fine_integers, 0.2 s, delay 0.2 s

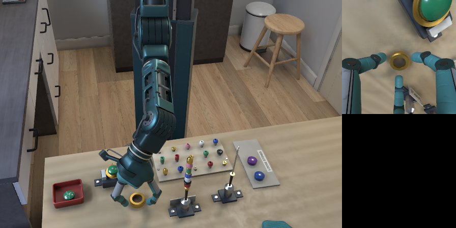R 537 67 29, 0 0 -100, -74 68 0, 56, tips 0 -36 152, 31 18 152, -31 18 152. Base. Camera 1094 245 835, -74 -13 -66, -19 98 3
53712,6715,2939,12654,-28748,-55,5568,0,-3584,15192,3138,1812,15225,-3147,1817,15240,0,0,0

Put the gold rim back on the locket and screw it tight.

53644,6689,1577,12656,-28746,-55,4389,0,-2884,15192,2439,1412,15225,-2447,1417,15240,18,0,-1
